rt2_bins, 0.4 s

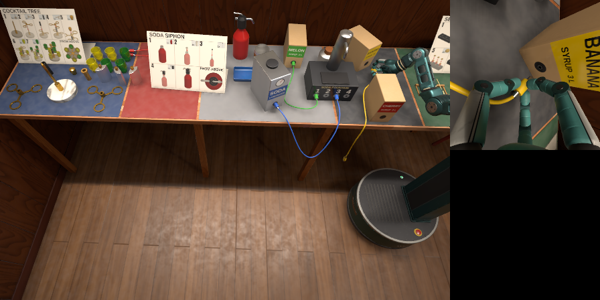R 333 -548 915, 29 -64 -71, -53 -73 44, 13, tips 0 -17 149, 10 6 149, -13 8 149. Base. Camera 1126 658 2069, 3 -49 -87, -100 -4 -1

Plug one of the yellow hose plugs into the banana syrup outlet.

0 128 128 128 128 128 128 232 128 125 132 128 128 129 128 127 129 128 128 128
